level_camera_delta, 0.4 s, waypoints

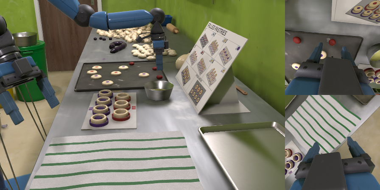R -253 285 635, 48 82 -30, -53 0 -85, 94. L 74 386 1349, 6 100 0, -1 0 -100, 63. Base. Camera 456, -1 37 93, 100 1 0

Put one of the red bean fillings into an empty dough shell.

R500500500 L502503501500500500500 B500500500
